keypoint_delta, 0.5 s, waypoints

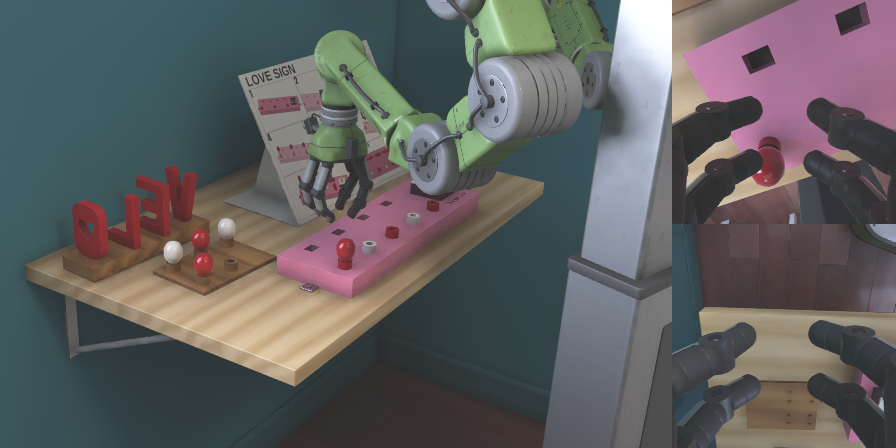R 437 558 1843, 0 100 0, -49 0 -87, 30, tips 18 -23 146, 18 23 147, -18 23 146, -18 -23 147. L 23 616 1486, 0 100 0, 84 0 54, 25, tips 19 21 147, 18 -21 146, -18 -21 146, -18 21 147. Base. Camera 732, 2 40 92, 100 -4 0

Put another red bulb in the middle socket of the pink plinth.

R499500499499499497503499505i500500500m500501500r500500500 L389509508462500525536499475i500500500m500500500r500500500
